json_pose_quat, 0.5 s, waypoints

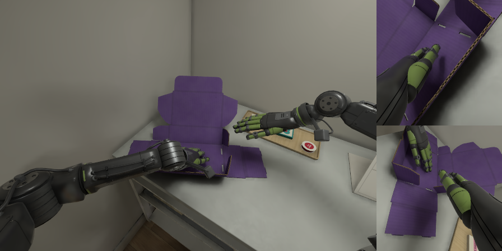R 416 -377 109, 5 3 -100, 63 77 5, 30, tips 56 104 74, 27 144 96, 4 154 102, -18 145 97, -40 123 85. L 431 -119 -1, -6 6 -100, -75 65 9, 30, tips 56 -104 74, 27 -143 97, 4 -153 102, -17 -145 98, -40 -123 85. Base. Head -15 44. Camera 98 -23 571, 70 -19 -69, -26 -96 0
{"right": {"position": [0.416, -0.377, 0.109], "rotation": [0.018, 0.336, 0.942, 0.022], "gripper": 0.030, "thumb": [0.056, 0.104, 0.074], "index": [0.027, 0.144, 0.096], "middle": [0.004, 0.154, 0.102], "ring": [-0.018, 0.145, 0.097], "little": [-0.040, 0.123, 0.085]}, "left": {"position": [0.431, -0.119, -0.001], "rotation": [0.016, 0.414, -0.909, -0.042], "gripper": 0.030, "thumb": [0.056, -0.104, 0.074], "index": [0.027, -0.143, 0.097], "middle": [0.004, -0.153, 0.102], "ring": [-0.017, -0.145, 0.098], "little": [-0.040, -0.123, 0.085]}, "base": [0.000, 0.000, 0.000], "head": [-0.266, 0.761]}

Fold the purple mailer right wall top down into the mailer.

{"right": {"position": [0.431, -0.368, 0.106], "rotation": [0.027, 0.354, 0.933, 0.055], "gripper": 0.029, "thumb": [0.056, 0.102, 0.076], "index": [0.026, 0.143, 0.097], "middle": [0.004, 0.153, 0.102], "little": [-0.040, 0.124, 0.085]}, "left": {"position": [0.426, -0.114, -0.016], "rotation": [0.038, 0.405, -0.909, -0.085], "gripper": 0.015, "thumb": [0.055, -0.104, 0.074], "middle": [0.011, -0.129, 0.122], "ring": [-0.017, -0.145, 0.097], "little": [-0.040, -0.123, 0.086]}, "base": [0.000, 0.000, 0.001], "head": [-0.264, 0.761]}
